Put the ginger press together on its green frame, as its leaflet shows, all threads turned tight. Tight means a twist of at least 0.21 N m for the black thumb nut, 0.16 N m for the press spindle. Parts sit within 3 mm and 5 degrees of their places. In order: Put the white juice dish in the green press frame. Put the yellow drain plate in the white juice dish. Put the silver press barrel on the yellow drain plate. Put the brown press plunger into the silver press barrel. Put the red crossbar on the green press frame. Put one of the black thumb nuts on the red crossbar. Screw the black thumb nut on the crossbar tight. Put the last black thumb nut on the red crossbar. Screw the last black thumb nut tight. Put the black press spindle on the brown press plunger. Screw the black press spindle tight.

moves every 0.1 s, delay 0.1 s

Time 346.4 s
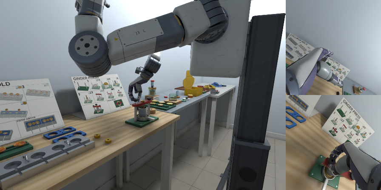C512 R491554491501600500414500552022t515527624i524564625m506563626r490543556l478542551e531460542 L446442456517534593598491485096t515512623i521394624m504394625r487393622l472396602e467497368

R500500500499438500500e557518546
R500500502499439501500
R499500502499450501500
R498498501499471501500
R498499499
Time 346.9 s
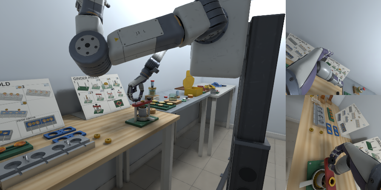C512 R491554491500600500408501461021t515528624i524564625m506564626r490543556l478542551e549458557 L446442456517534592598491485096t515512623i521394624m504394625r487393622l472396602e467497368

hold
hold
hold
hold
hold
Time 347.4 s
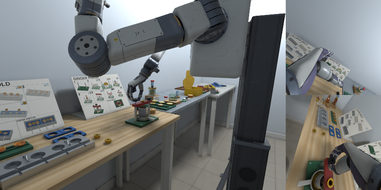C512 R491554491500600500409500458021t515528624i524564625m506564626r490543556l478542551e549456557 L446442456517534593598491485096t515512623i521394624m504394625r487393622l472396602e467497368

hold
hold
R501505500500500502500e505514505
R501510500501500503500e507522508
R502509501e506519506
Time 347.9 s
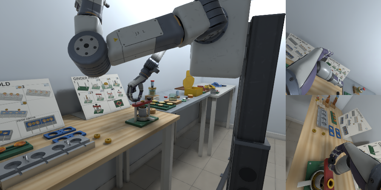C512 R491555491499600500409499458021t515528624i524564625m506564626r490543556l478542551e550458558 L446442455517534593598491485096t515512623i521394624m504394625r487393622l472396602e467497368

Re503508503
hold
Rt500522493
hold
hold
R500502500500521500500
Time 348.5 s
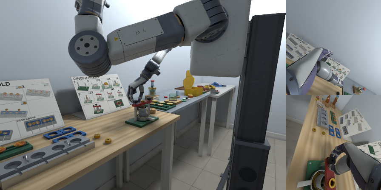C512 R491556491498600501409498458021t515528624i524564625m506564626r490543556l478542551e551462559 L446442455517534593598491485096t515512623i521394624m504394625r487393622l472396602e467497368

R500502499500543500500e494535498
R500501500500557500500
R500501500501560500500
R500501500501560499500
R500501499501560499500
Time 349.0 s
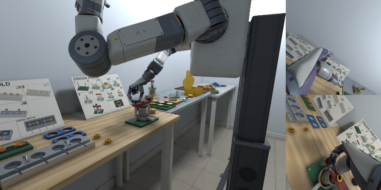C512 R491556491499600502402498520021t513528624i525563625m506564626r490543556l478542551e546475556 L446442456517534593598491485096t515512623i521394624m504394625r487393622l472396602e467497368

R500501499501560499500t503522493m500487494e461522463
R501502499501560499500e458502459
R501502499501559499500e458481458
R500501499501559499500e466483462
R500501499501560499500e474489467
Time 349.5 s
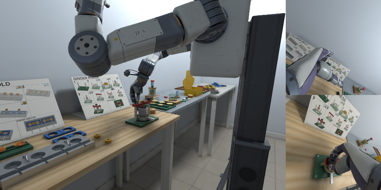C512 R491557491502600502462499592021t514528624i525563625m506564625r490543556l478542551e528481539 L446442456517534593598491485096t515512623i521394624m504394625r487393622l472396602e467497368

R500501498501561499500e481494473
R500501498500560500500e487492481
R500501498500560500500
R500501498500559500500e500510498
R500501498500559499500t504522493i497489497
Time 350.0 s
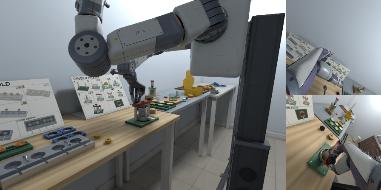C512 R491557491503600500564498577021t514528624i525564625m506564625r490543556l478542551e520479528 L446442456517534593598491485096t515512623i521394624m504394625r487393622l472396602e467497368

R499501498499560499500
R499501498499560500500
R499501499500559500500
R499501499500559500500
R499501499500560500500
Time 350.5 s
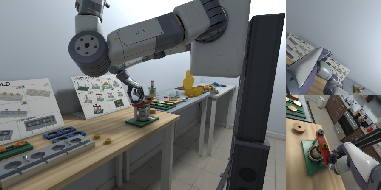C512 R491557491502600498600498500021t516528624i524565625m506564625r490543556l478542551e525484533 L446442456517534593598491485096t515512623i521394624m504394625r487393622l472396602e467497368

R499501499499560500500t500521493
R499501499499559500500
R499501499500560500500
R499501499500560500500
R499501500500559500500t499517495i498491497m500491496
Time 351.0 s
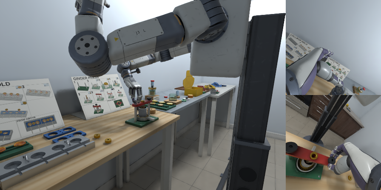C512 R491557491500600497556498417021t516528624i524564625m506564625r490543556l478542551e540488549 L446442456517534593598491485096t515512623i521394624m504394625r487393622l472396602e467497368

R499501500500558501500t500506499i499497499m500497499
R500501500499555501500t500499500i500501500m500501500
R499501499499539501500t501497500i500503500m500503500
R499501499499519501500t501496500i500505500m500505500
Rt500496500i500506500m500506500r500500503l501498502
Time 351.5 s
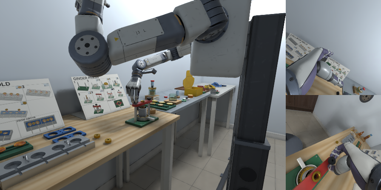C512 R491557491498600499470498405027t516525624i524567625m506566625r490543556l478542551e558484562 L446442456517534593598491485096t515512623i521394624m504394625r487393622l472396602e467497368

R500500500499501500500i500503500m500504500r500499504l500499503
Rt499500500r500498507l500498506
Rr500499504
R500500500501492500500r500500503l500500503
R500501501501473500500r500500502l501500502
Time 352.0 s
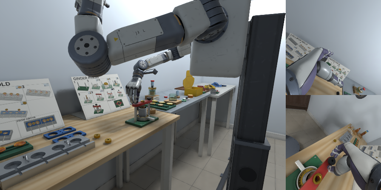C512 R491557491497600498468497405034t515522624i524571625m506571625r490541563l478539557e559484562 L446442456517534593598491485096t515512623i521394624m504394625r487393622l472396602e467497368

R499500500500455500500r500500502
R499500499499445500500r500500502
R499499499500442500500l500500501
R500500499500441500500r500499501
R499498499501440500500
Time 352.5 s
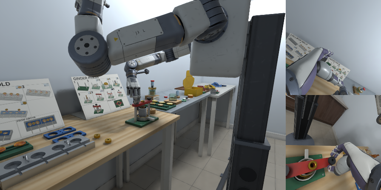C512 R491557491499600497534498406034t515523624i524571625m506571625r490541565l479539559e546488554 L446442456517534593598491485096t515512623i521394624m504394625r487393622l472396602e467497368

R500499499501440500500
R499499500501440500500
R500500500501441500500
R500500500501441500500
R500500500501441501500
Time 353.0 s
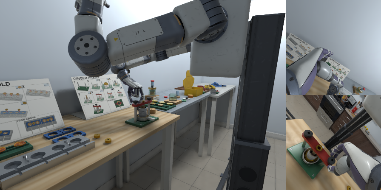C512 R491557491501600496597498477034t515523624i524571625m506571625r490540566l479539560e528486537 L446442456517534593598491485096t515512623i521394624m504394625r487393622l472396602e467497368

R500500500501441501500
R500499500501442501500
R499499500501442501500
R499499500501441501500
R500500500500440500500e496476498
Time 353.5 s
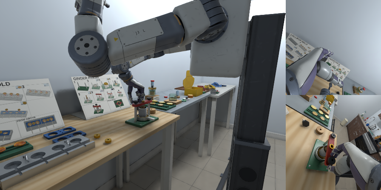C512 R490556491501600499567500574034t515523624i524571625m506571625r490540566l479539560e521479528 L446442456517534593598491485096t515512623i521394624m504394625r487393622l472396602e467497368

R501500500500441500500
R501500500500442500500
R501499500500442501500
R500499500499442500500e516487523
R500499500499442500500
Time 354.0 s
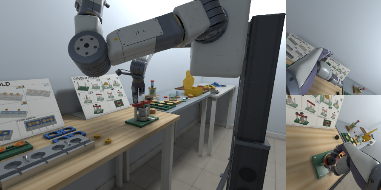C512 R491556491501600501484500599034t515523624i524571625m506571625r490540566l479539560e522469531 L446442455517534593598491485096t515512623i521394624m504394625r487393622l472396602e467497368

R500500500499442500500
R500500500499441501500
R500500500499442501500e537489536
R501500500499441500500e551508546
R501500501499442500500t500505500i500496500m500495500e557519546
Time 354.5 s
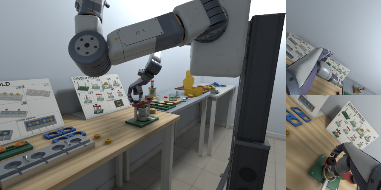C512 R491556490501600500406501534034t515523624i524571625m506571625r490540566l479539560e539462550 L446442455517534593598491485096t515512623i521394624m504394625r487393622l472396602e467498368

R500499502499441501500e548507534
R498499502499448501500t500505500i500496500m500495500
R498499501499467501500t500504500i500496500m501500500
Rt500501500i500499500m500499500
Rt500510497i499497499m500495498r500500499l500500499
